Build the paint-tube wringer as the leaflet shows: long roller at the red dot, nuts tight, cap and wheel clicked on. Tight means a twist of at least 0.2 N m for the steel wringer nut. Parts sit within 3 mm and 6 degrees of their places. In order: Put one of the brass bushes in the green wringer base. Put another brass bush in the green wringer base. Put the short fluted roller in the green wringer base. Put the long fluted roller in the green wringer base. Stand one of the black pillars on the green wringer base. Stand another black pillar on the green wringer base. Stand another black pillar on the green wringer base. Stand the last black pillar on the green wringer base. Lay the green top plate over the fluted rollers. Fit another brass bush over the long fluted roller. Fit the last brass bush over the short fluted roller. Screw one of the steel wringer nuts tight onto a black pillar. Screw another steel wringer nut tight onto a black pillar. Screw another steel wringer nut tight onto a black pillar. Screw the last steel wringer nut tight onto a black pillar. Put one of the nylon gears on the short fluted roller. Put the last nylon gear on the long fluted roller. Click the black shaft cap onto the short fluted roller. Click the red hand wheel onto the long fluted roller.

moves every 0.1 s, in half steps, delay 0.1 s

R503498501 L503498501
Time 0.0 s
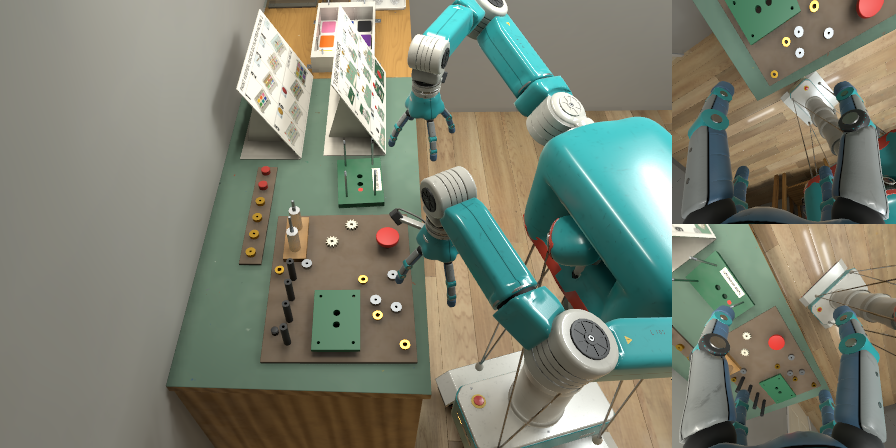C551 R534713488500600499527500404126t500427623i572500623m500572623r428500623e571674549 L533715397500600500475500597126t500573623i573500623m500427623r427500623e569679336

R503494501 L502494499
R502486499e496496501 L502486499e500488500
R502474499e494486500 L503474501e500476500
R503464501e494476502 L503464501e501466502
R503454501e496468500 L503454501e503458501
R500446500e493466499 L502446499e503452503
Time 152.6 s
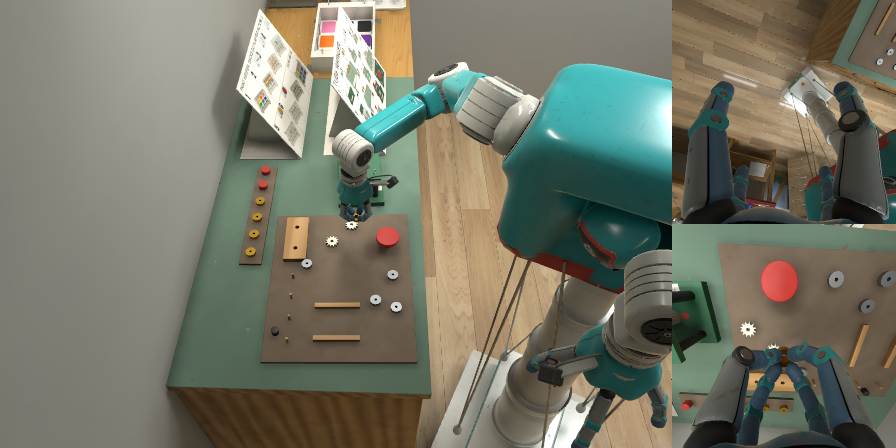C551 R494753467500600499431499428011t500488621i514500622m500512621r488500622e552696508 L567666317500600500412500548126t500573623i573500623m500427623r427500623e637629302

R494474603e548512491
R499476603e537504495
R500478604e528500497
R502480605e521490503
R503482603e513494501
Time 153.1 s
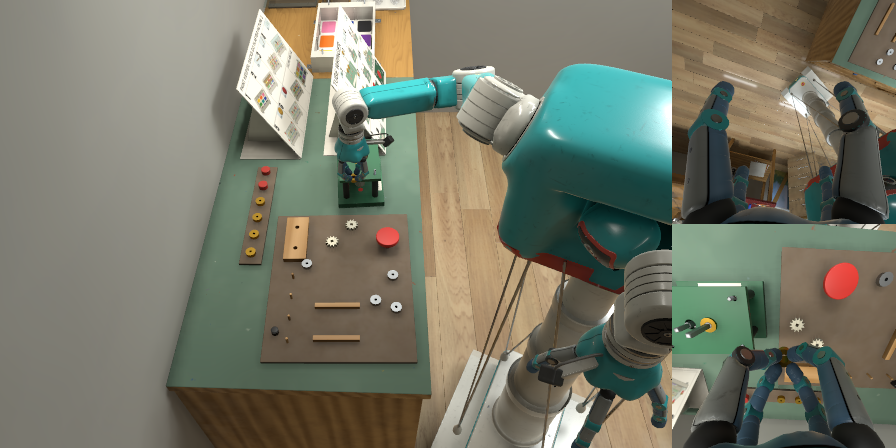C551 R493747495499600499431499428011t500488621i514500622m500512621r488500622e564696508 L567666317500600500412500548126t500573623i573500623m500427623r427500623e637629302

R507484604501500498500e509498500
R510490602e504494502
R510498602e501502498
R510506593e496504498
R510518569
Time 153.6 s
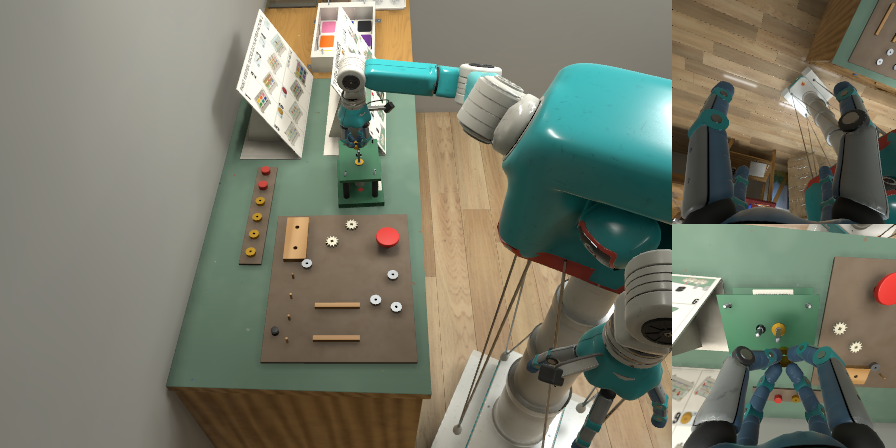C551 R495745522500600499431499428011t500488621i514500622m500512621r488500622e566695508 L567666317500600500412500548126t500573623i573500623m500427623r427500623e637629302

R508526541
R504528520
R502522505
R500512500
hold
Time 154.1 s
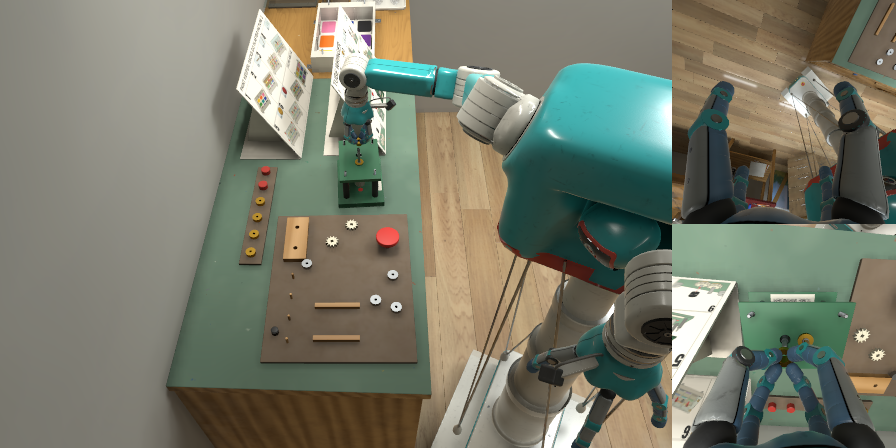C551 R497752530500600500431500428011t500488621i514500622m500512621r488500622e565696507 L567666317500600500412500548126t500573623i573500623m500427623r427500623e637629302

hold
hold
R500498500
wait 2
R500502500
R500506500
R500510500
R500510500
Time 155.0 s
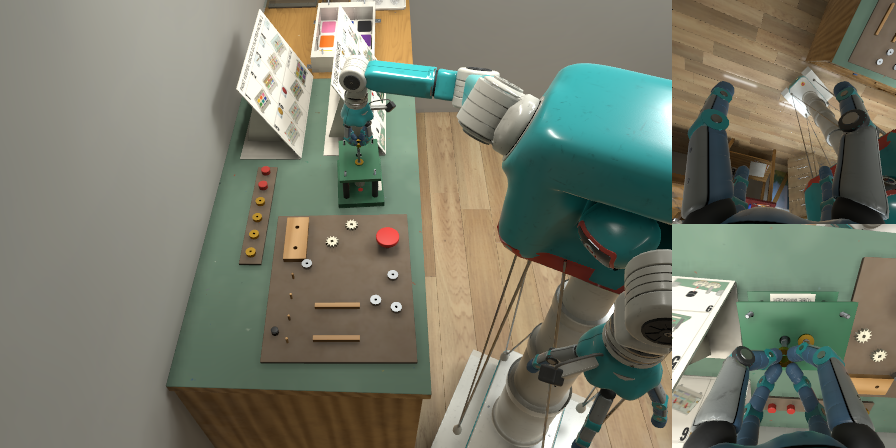C551 R496753530500600500431500428011t500488621i514500622m500512621r488500622e565697507 L567666317500600500412500548126t500573623i573500623m500427623r427500623e637629302

R500508500
R500506500
hold
hold
hold
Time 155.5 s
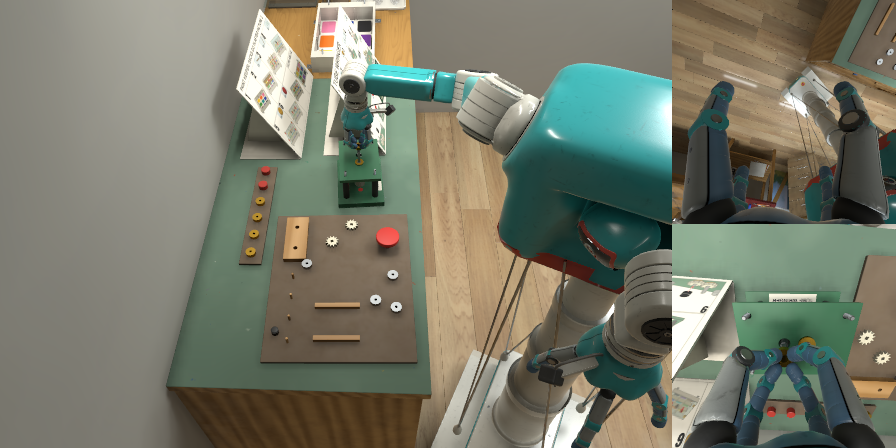C551 R496755530500600500431500428011t500488621i514500622m500512621r488500622e564698507 L567666317500600500412500548126t500573623i573500623m500427623r427500623e637629302

R502508501
R502518501
R500518500
R500512500500496500500
R500508500500484500500
R500506500500476500500
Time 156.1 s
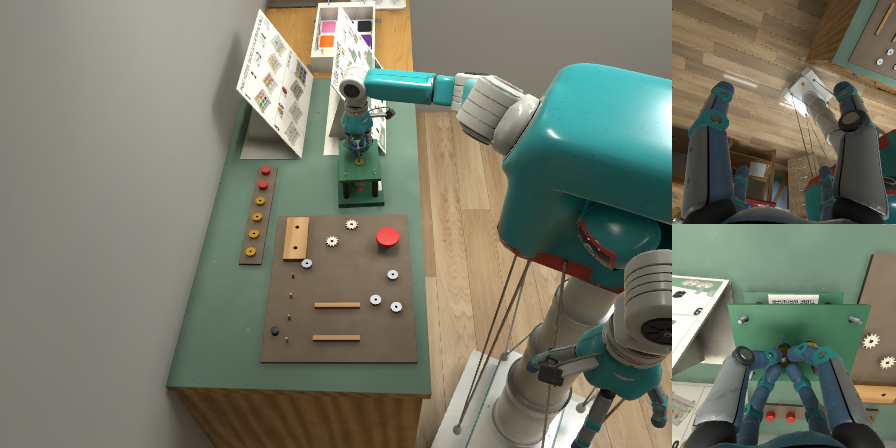C551 R496759530500600500432500427011t500488621i514500622m500512621r488500622e564699506 L567666317500600500412500548126t500573623i573500623m500427623r427500623e637629302

R500502500500494500500
R502502501500520500500
R502502501500536500500
R500504500500534500500
R500508500500508500500
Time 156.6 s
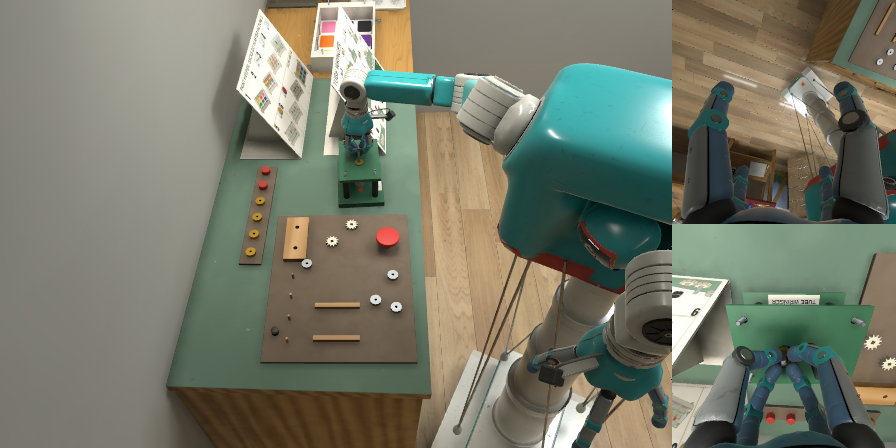C551 R496760530500600500429500430011t500488621i514500622m500512621r488500622e564699505 L567666317500600500412500548126t500573623i573500623m500427623r427500623e637629302

R500510500500482500500
R500512500500480500500
R499508502
hold
hold
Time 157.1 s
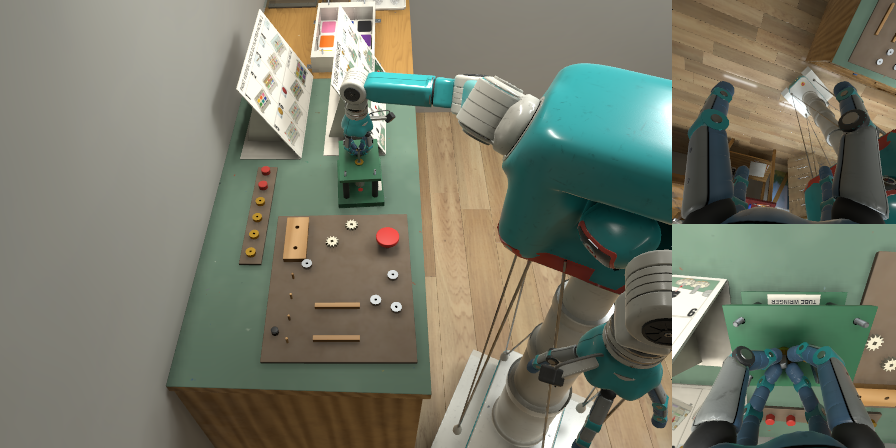C551 R496761530500600500431500427011t500488621i514500622m500512621r488500622e564700505 L567666317500600500412500548126t500573623i573500623m500427623r427500623e637629302

R502502501500488500500
R502502501500476500500e503500499
R501502503500476500500
R500502504500484500500
R500502504500496500500
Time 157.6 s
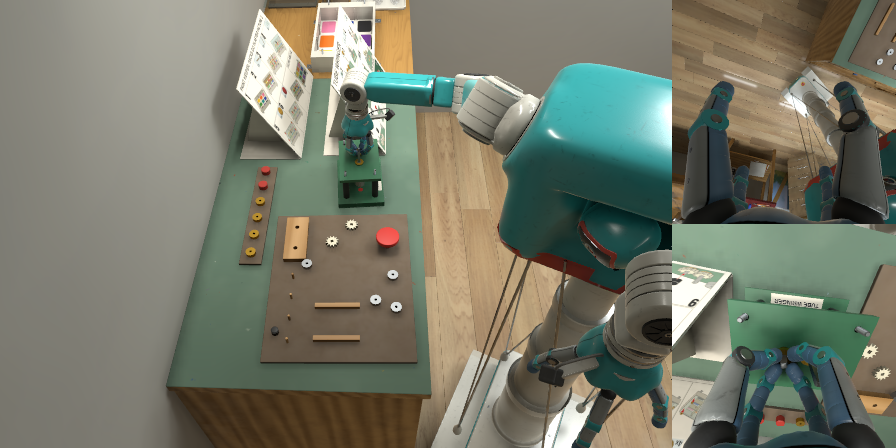C551 R496761530500600500441500419011t500488621i514500622m500512621r488500622e564699506 L567666317500600500412500548126t500573623i573500623m500427623r427500623e637629302

R498502504500508500500
R497502501500520500500
R498502499500528500500
R498502499500532500500
R499502497500532500500
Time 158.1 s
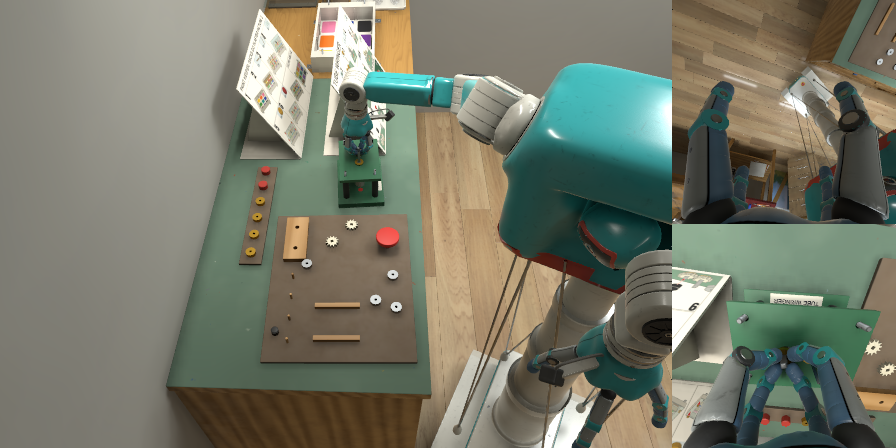C551 R496761530500600500433500425011t500488621i514500622m500512621r488500622e563700505 L568666317500600500412500548126t500573623i573500623m500427623r427500623e637629302

R501502498500524500500
R501502498499516502500
R503502499499504502500
R503502499500492500500
R502502501498482499500
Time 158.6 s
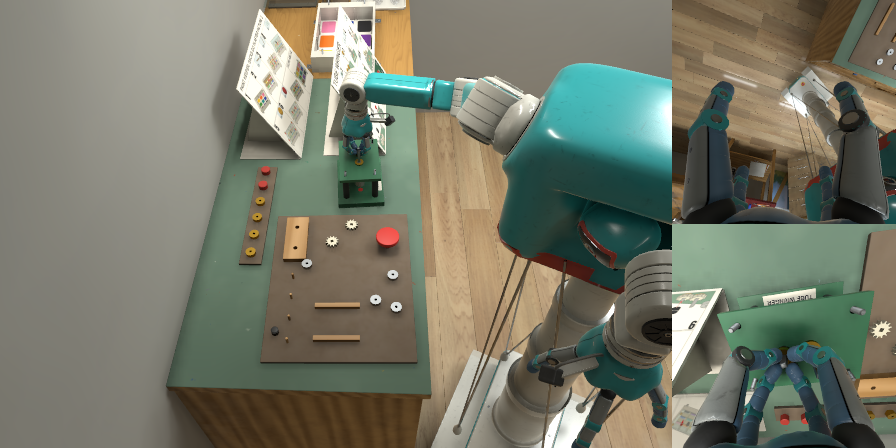C551 R496761530499600500422500438011t500488621i514500622m500512621r488500622e564701504 L567666317500600500412500548126t500573623i573500623m500427623r427500623e637629302

R501502503498476499500
R499498502500482500500
hold
hold
hold
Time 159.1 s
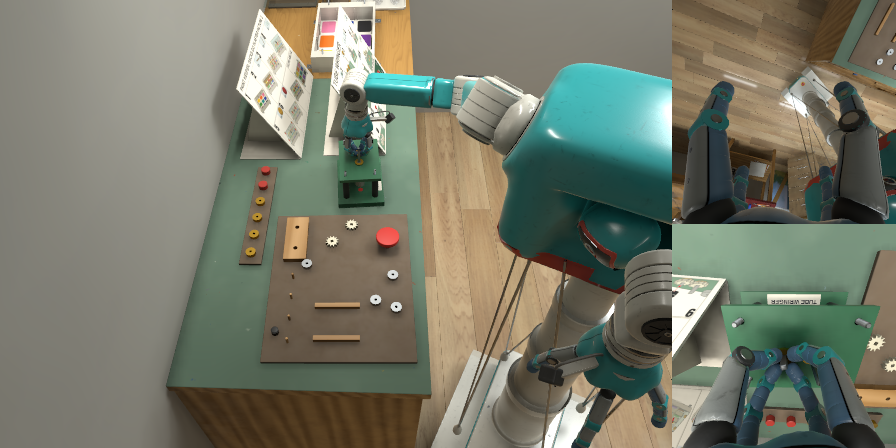C551 R496762530500600500431500427011t500488621i514500622m500512621r488500622e564700505 L567666317500600500412500548126t500573623i573500623m500427623r427500623e637629302

R502502501
R502506501
R500508500
hold
hold
hold
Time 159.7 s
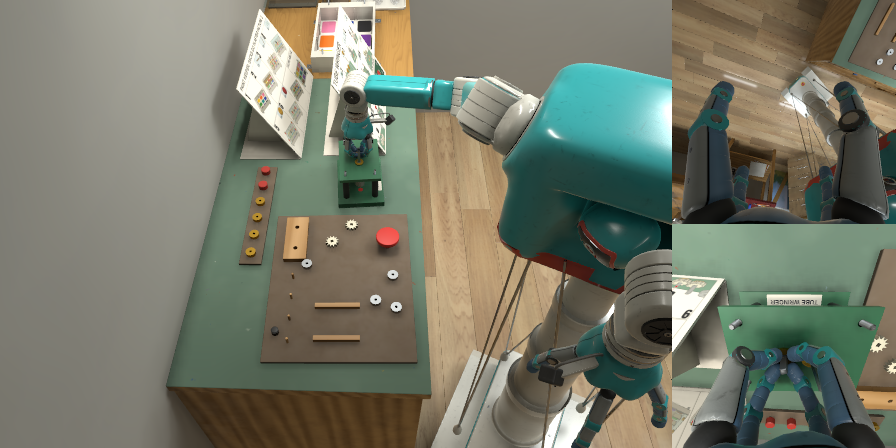C551 R496763530500600500431500428011t500488621i514500622m500512621r488500622e563701505 L567666317500600500412500548126t500573623i573500623m500427623r427500623e637629302

Rt500507496i486500492m500487493r514500492
Rt500500498i495500496m500496497r505500496
Rt500492501i505500500m500507501r494500500
Rt500489502i509500501m500511502r489500501
Ri510500502m500512502r488500502
Ri506500502m500507502r492500502
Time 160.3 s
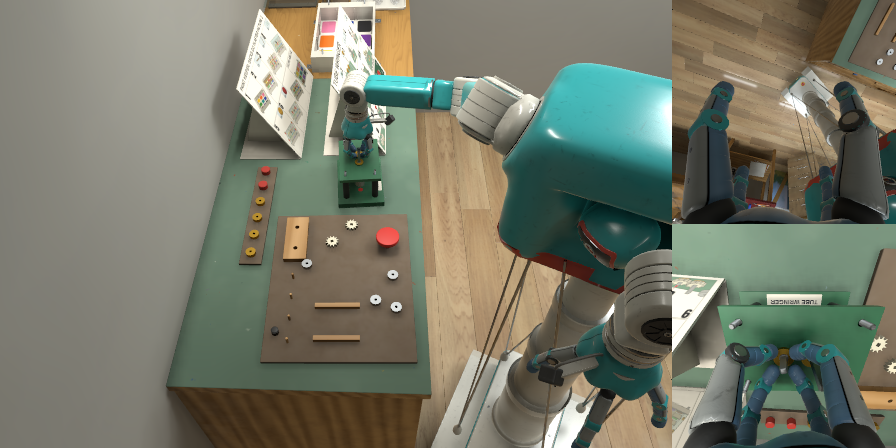C551 R496763530500600500431500428025t500480622i519500622m500518622r482500622e563701505 L567666317500600500412500548126t500573623i573500623m500427623r427500623e637629302

Rr497500501
Rm500501500
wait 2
R502486501t500498500i502500500m500502500r498500500
R502470501
R501448503
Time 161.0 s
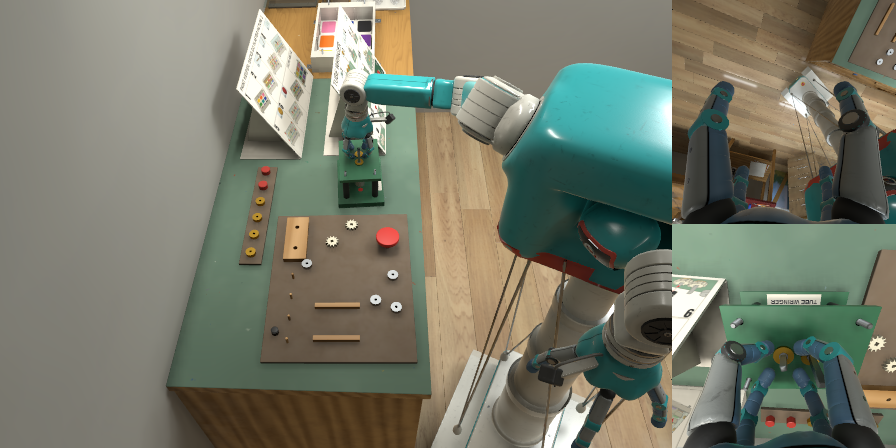C551 R496763530500600500431500428034t500476623i523500623m500524623r476500623e564700505 L567666317500600500412500548126t500573623i573500623m500427623r427500623e637629302

R499434497e503480512
R490432484500498500500e497482512
R479442468500494500500e489486510
R464460444500492500500e478496505
R456480424498492499500e467512496
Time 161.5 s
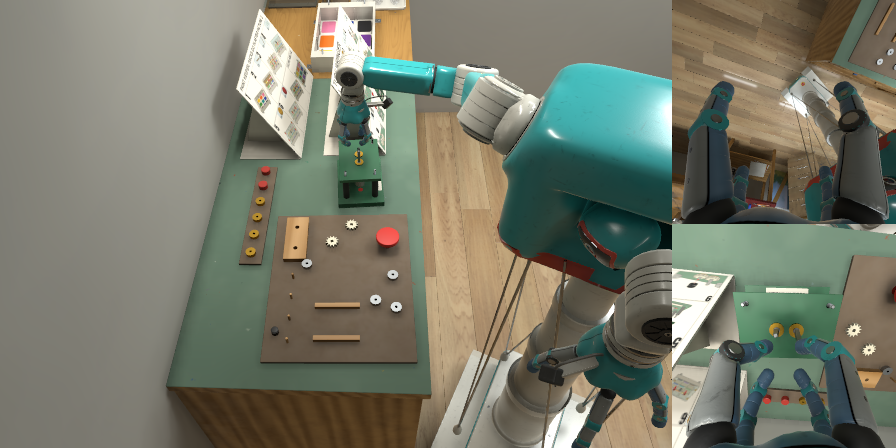C551 R493746525499600500433500426037t500475623i525500624m500525623r475500623e564695508 L567666317500600500412500548126t500573623i573500623m500427623r427500623e637629302

R453496410498492499500
R457504403500492500500
R465508400500490500500
R477512403500490500500
R486516401500490500500
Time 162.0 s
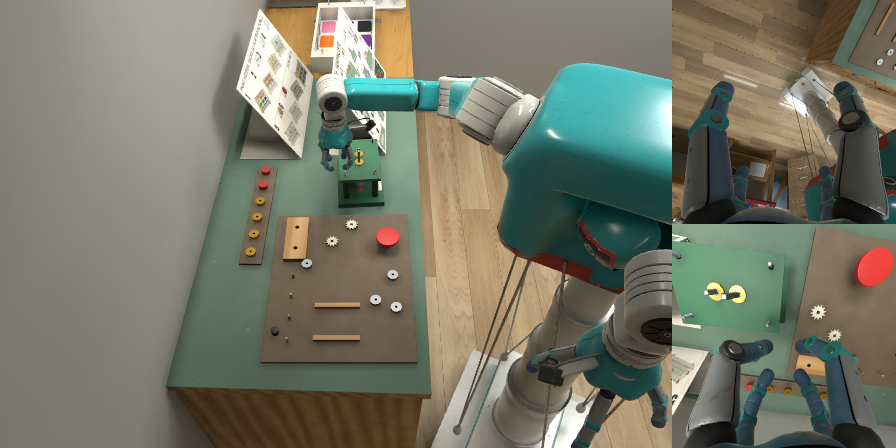C551 R482747500500600500439500420037t500475623i525500624m500525623r475500623e555700505 L567666317500600500412500548126t500573623i573500623m500427623r427500623e637629302

R498518400500490500500
R509522400498490499500
R522526404497490501500e503538470
R536526409499490502500e514538469
R546528411500492500500e517520483
